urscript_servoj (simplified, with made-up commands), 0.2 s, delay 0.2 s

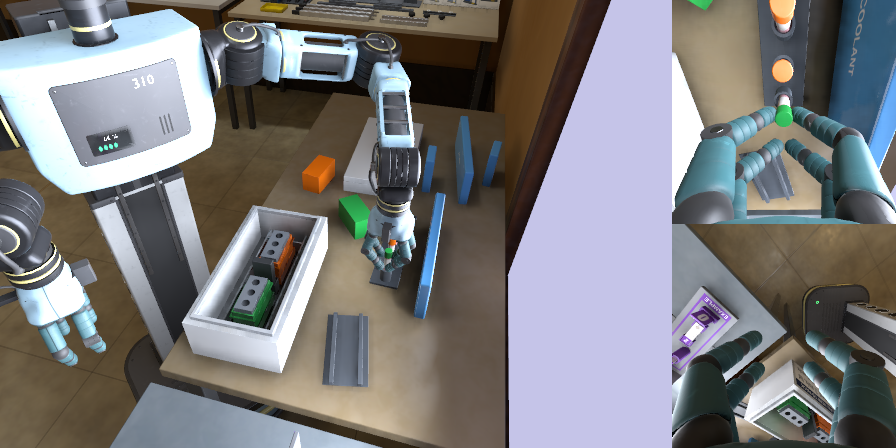R joints 84 64 -82 131 90 -94 -109, 362 -200 189, 0 0 -100, -100 6 0, 41, tips 19 -29 131, 19 29 131, -19 29 131, -19 -29 131. L joints 71 70 -85 108 -100 80 74, 437 321 84, -1 0 -100, 81 58 -1, 11, tips 19 13 131, 19 -14 131, -19 -8 129, -19 9 129. Torso joints 711. Base. Camera 878 -134 735, -60 45 -66, 60 80 0
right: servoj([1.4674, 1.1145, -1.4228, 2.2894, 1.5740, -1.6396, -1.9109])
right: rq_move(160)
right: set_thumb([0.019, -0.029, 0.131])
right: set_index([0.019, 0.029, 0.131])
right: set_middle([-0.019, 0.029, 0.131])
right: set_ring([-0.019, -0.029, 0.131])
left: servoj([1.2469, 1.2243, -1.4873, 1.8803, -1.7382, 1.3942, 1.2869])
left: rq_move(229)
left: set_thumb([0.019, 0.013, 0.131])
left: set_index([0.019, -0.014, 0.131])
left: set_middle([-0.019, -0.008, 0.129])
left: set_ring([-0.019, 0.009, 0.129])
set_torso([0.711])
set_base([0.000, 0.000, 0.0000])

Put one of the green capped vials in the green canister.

left: servoj([1.2776, 1.2394, -1.4623, 1.9033, -1.7105, 1.4423, 1.2886])
left: rq_move(255)
left: set_thumb([0.019, 0.002, 0.127])
left: set_index([0.019, 0.001, 0.124])
left: set_middle([-0.019, 0.001, 0.125])
left: set_ring([-0.019, 0.000, 0.125])
set_base([0.000, 0.000, 0.0001])
